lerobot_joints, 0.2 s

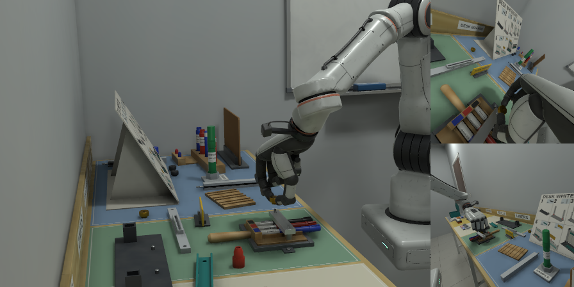R joints -41 6 111 -64 95 93, 476 186 60, -1 0 -100, 37 -93 0, 9, tips 25 45 154, 26 86 157, 9 64 89, -15 61 79, -31 60 72. Torso joints 340. Base. Camera 682 1458 483, -5 -98 -21, -100 6 -3
{"j1.pos": -40.9, "j2.pos": 6.4, "j3.pos": 111.2, "j4.pos": -63.7, "j5.pos": 94.5, "j6.pos": 92.8, "grip.pos": 7, "thumb_x.pos": 24.6, "thumb_y.pos": 44.7, "thumb_z.pos": 154.2, "index_x.pos": 25.6, "index_y.pos": 85.8, "index_z.pos": 156.5, "middle_x.pos": 9.1, "middle_y.pos": 64.0, "middle_z.pos": 89.0, "ring_x.pos": -14.7, "ring_y.pos": 61.2, "ring_z.pos": 79.5, "little_x.pos": -31.4, "little_y.pos": 59.7, "little_z.pos": 72.4, "t1.pos": 340.2, "forward.pos": 0.0, "left.pos": 0.0, "turn_left.pos": 0.0}

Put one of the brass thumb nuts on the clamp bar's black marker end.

{"j1.pos": -40.9, "j2.pos": 6.3, "j3.pos": 111.7, "j4.pos": -63.4, "j5.pos": 93.7, "j6.pos": 93.5, "grip.pos": 0, "thumb_x.pos": 24.9, "thumb_y.pos": 50.2, "thumb_z.pos": 152.2, "index_x.pos": 26.5, "index_y.pos": 80.0, "index_z.pos": 154.2, "middle_x.pos": 9.1, "middle_y.pos": 64.1, "middle_z.pos": 88.9, "ring_x.pos": -15.1, "ring_y.pos": 61.7, "ring_z.pos": 79.1, "little_x.pos": -30.7, "little_y.pos": 59.6, "little_z.pos": 72.4, "t1.pos": 340.2, "forward.pos": 0.0, "left.pos": -0.1, "turn_left.pos": 0.0}
